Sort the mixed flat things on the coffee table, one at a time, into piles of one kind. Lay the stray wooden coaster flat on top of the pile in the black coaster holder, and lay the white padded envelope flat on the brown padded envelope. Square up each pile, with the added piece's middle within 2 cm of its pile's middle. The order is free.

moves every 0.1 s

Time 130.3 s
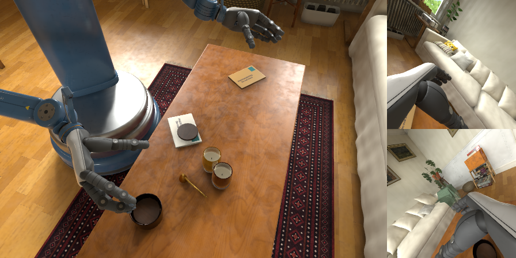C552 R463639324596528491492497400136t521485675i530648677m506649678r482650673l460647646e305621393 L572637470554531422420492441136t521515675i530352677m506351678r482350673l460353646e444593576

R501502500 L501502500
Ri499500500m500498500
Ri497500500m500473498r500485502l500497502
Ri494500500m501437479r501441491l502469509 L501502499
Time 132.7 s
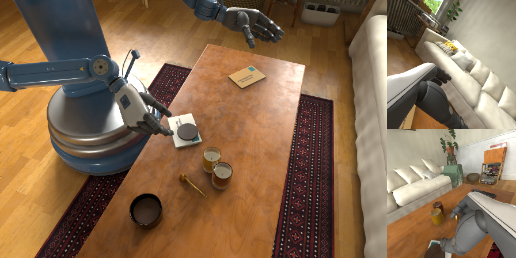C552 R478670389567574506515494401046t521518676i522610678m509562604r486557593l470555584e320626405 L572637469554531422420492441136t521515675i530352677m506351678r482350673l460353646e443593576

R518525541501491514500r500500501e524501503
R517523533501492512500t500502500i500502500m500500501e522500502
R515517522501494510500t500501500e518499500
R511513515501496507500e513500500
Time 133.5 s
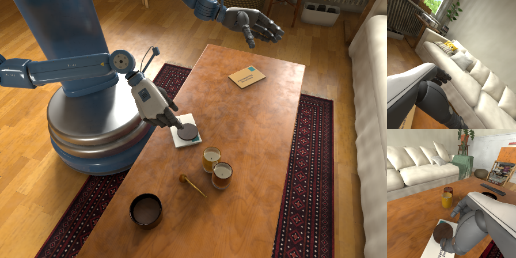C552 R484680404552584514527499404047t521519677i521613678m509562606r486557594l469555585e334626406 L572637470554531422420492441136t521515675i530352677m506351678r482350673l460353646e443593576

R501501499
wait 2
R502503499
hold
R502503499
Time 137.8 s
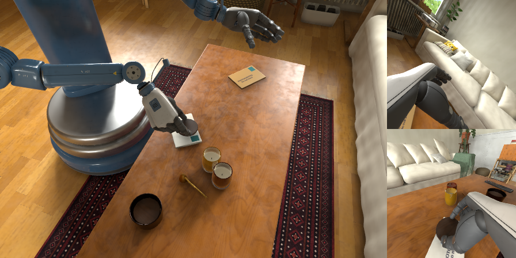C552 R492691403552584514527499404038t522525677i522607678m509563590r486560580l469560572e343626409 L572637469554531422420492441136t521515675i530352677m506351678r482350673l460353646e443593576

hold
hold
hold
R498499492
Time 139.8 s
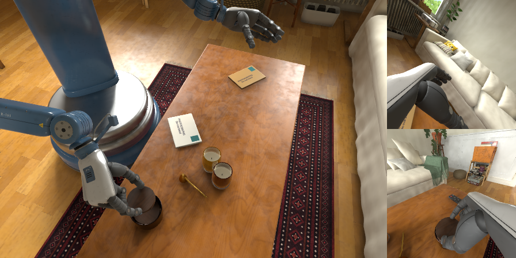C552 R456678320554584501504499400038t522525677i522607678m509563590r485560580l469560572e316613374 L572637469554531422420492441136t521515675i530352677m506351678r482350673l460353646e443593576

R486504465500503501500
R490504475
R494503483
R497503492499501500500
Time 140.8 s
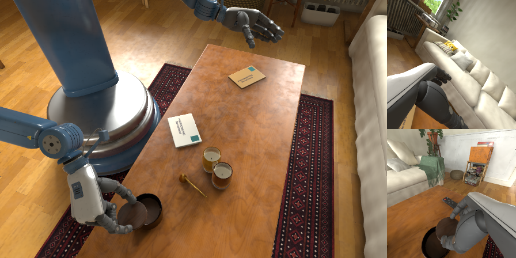C552 R452679311554584499501498400038t522525677i522607678m509563590r485560580l469560572e314611371 L572637470554531422420492441136t521515675i530352677m506351678r482350673l460353646e443593576

hold
R501502500501500500500
hold
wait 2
R506502505500500502500
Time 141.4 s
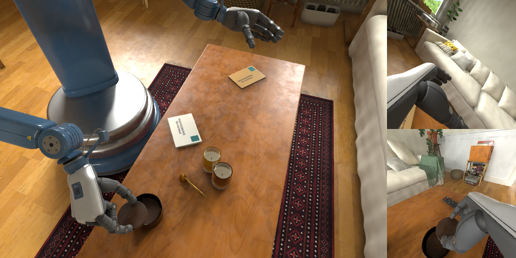C552 R452679311554584500501499400038t522525677i522607678m509563590r485560580l469560572e314610371 L572637469554531422420492441136t521515675i530352677m506351678r482350673l460353646e443593576

R513502510500500505500
R520503516500500509500e519500498
R522505516499500513500
R518509514499500512500
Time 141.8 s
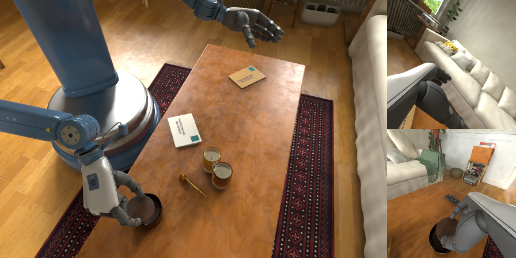C552 R459681317543590499501499400038t522525677i522607678m509563590r485560580l469560572e323611371 L572637470554531422420492441136t521515675i530352677m506351678r482350673l460353646e443593576

R514512511500500509500
R507515505501500506500
R504514502
R501513500
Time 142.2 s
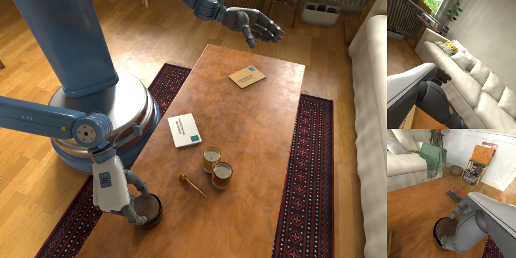C552 R461686319537593500501499400038t522525677i522607678m509563590r485560580l469560572e331611372 L572637469554531422420492441136t521515675i530352677m506351678r482350673l460353646e443593576

R500512500
R501510500
R501509500
R501507500
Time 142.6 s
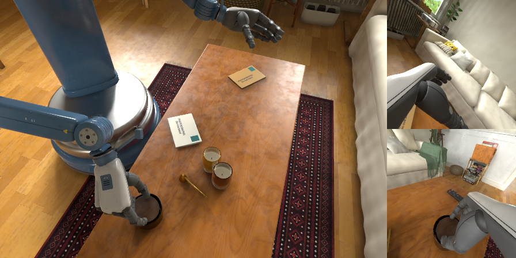C552 R461689319537593500501499400038t522525677i522607678m509563590r485560580l469560572e332612373 L572637470554531422420492441136t521515675i530352677m506351678r482350673l460353646e443593576

R500506499e493499498
hold
hold
R501503500500500500500
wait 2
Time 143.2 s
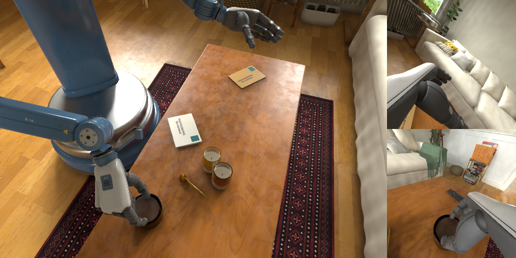C552 R461689319537593500502499400038t522525677i522606678m509563590r485560580l469560572e331612372 L572637469554531422420492441136t521515675i530352677m506351678r482350673l460353646e443593576

Rt501525495i502475494l501499501
R501501500t500514498i501487498m500499506r500498503l501498505
R501500500t500501500i500500499m500499508r500498509l501497509
R500499500t499496500i500504500m500497512r500498512l501497509
R500497499i500505500m499499510
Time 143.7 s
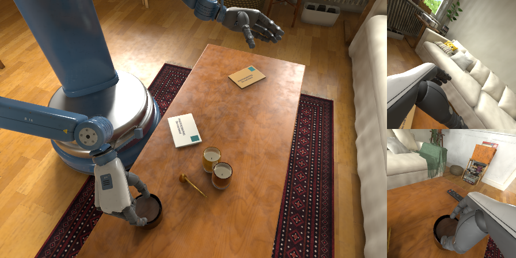C552 R461688319537593500502499400039t521524677i521609678m509561601r486557591l469556582e331612372 L572637469554531422420492441136t521515675i530352677m506351678r482350673l460353646e443593576

R501496499r500499504l501499503
R501497500r500500502l501500502
R501500500m500501501
hold
hold
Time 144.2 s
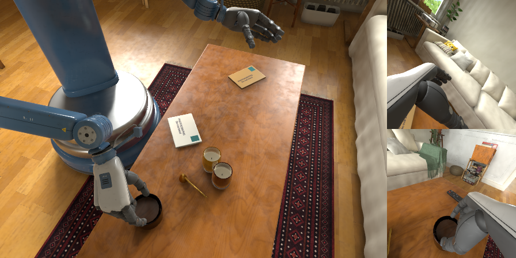C552 R461687319537593500502499400044t521521677i522611678m508562605r486557594l470556585e331611372 L572637470554531422420492441136t521515675i530352677m506351678r482350673l460353646e443593576

Ri500499500
hold
Li499500500m500509500r500502500
Li496500500m500537493r500528500l501511505
Li493500500m501571466r501573480l505550508
Li493500499m503571436r503585438l510585480
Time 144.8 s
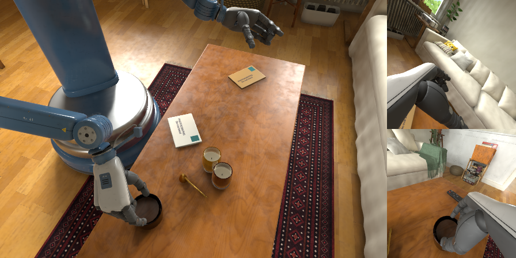C552 R461687319537593500502499400044t521521677i522611678m508562605r486557594l470556585e331611372 L572637470554531422420492441112t521515675i524352677m506413655r483410661l463391655e443593576

Lm503541445r503553428l509574439
Lr502516454l506533439
Lm500503490l501504467
Lm500501493r501500497l500498488
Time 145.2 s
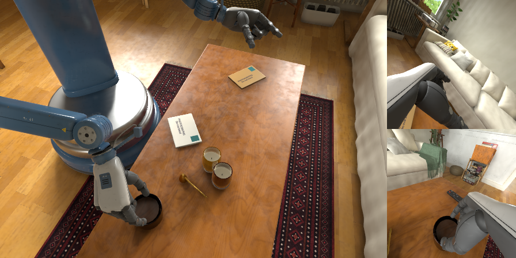C552 R461687319537593500502499400044t521521677i522611678m508562605r486557594l470556585e331611372 L572637470554531422420492441097t521516675i521357678m508439609r486444600l470446590e443593576

R501500500t501499500i500502500 L501503499500501500500t500498500i499500500r500499494l500499494
R499493501t501495500i500505500 L499504498500504500500t500495501i500503500l500499496
R497483503t500492500i500508500 L496506496499508501500t500493501i500507500
R492472507t500490500i500510500e478496494 L492509495498512501500t500491501i501509500
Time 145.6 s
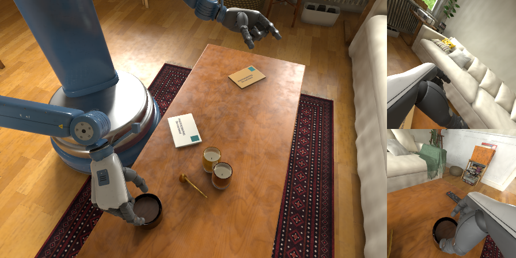C552 R460682320537593499501499400053t521515677i521618678m508562606r486557594l470556585e329611372 L570638468548530418416491447087t522509676i521363678m508438606r486443595l470445585e444592578

R488463512t500489500i500511500e472495492 L489511493498517501500t500490501i500509500
R479456519t500489500i500511500e464495494 L486513491497522502500t500490500i500509500
R471454525t500489500i500510500e458496497 L484514489496526503500t500490500i500504500
R467462529t500489500i500510500e456497501 L482516489495528504500t500496500i500504500
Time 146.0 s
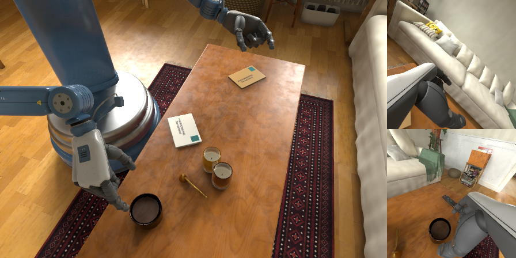C552 R450663328538593499501498400075t521501677i521632678m508562606r486557594l470556585e318610370 L562643463520527406404487476069t522496677i522372678m508438606r486443594l470445585e444589580

R468474528t500490500i500509500e459497503 L482517489496528504500t500496500
R474489523 L483516488497528504500t500497500i500504500r500500499
R482499516 L484514487499528505500t500484500i501515500m500500496r500500496l500499497
R491504508 L484513485503527506500t500499500i499500500m500499500r500500499l500500499e545480511
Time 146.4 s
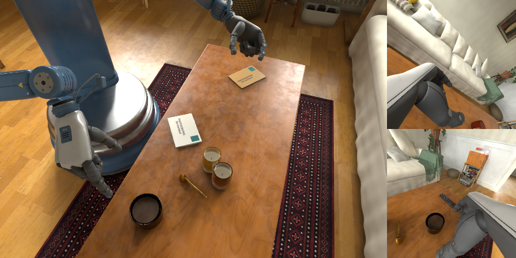C552 R440659337538593499501498400086t521493677i521640678m508562606r486557594l470556585e307610372 L553648458482523404403480514054t522486677i522383678m508438603r486443592l470444583e449592577

L481514484507526507500t499502500i499495500m500500501r500500501l500500501e556468517
R501502500 L477515482513524507500e559460518
L474515480518522506500e560456515
L474513479521519504500e562451511
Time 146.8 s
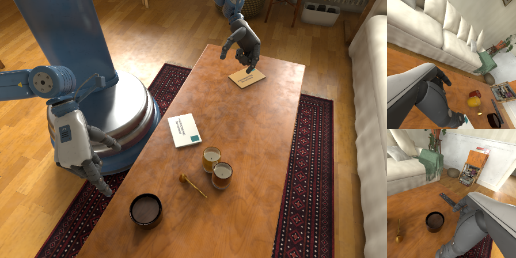C552 R440659337537593499501499400086t521493677i521639678m508562606r486557594l470556585e306610372 L541654452451535420414467538064t521492677i521375678m508438605r486443594l469444585e473581581

L475512480522516502500e565447506
L478511483521512501500e565445500
L480510484520510499500e562446494
L481509485518508498500e556452488
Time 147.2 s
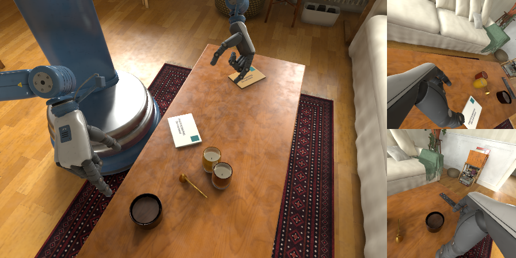C552 R440659337537593499501499400086t521493677i521639678m508562606r486557594l470556585e306610372 L531659446440554442420455540064t521492677i521375678m508438605r486443594l469444585e498562580

L481508486516506497500e540467488
L482508488514503496500e519487492
L485508490513502495500e498509497
L486508489512501495500e485524499
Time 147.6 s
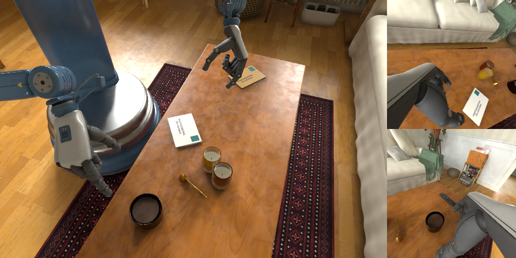C552 R440659337537593500501499400086t521493677i521639678m508562606r486557594l470556585e305610372 L524662442441568456419452535064t521492677i521375678m508438605r486443594l469444585e509556575

L484510488513500494500e472540499
L478512485513497491500e464550496
L475513483513495489500e463553491
L471514482512492488500e461553487
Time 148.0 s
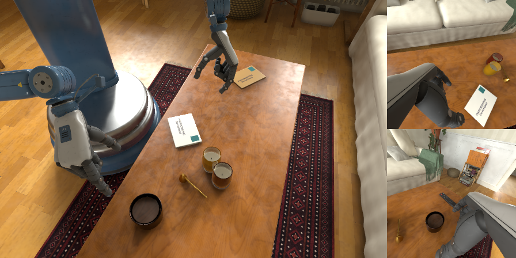C552 R440659337537593500501499400086t521493677i521639678m508562606r486557594l470556585e306610372 L516666437452581466412458522064t521492677i521375678m508438605r486443594l469444585e498574572

L469516482509489487500
L466517481506486486500
L464519480503484486500e444550480
L463520479500482485500e456539478
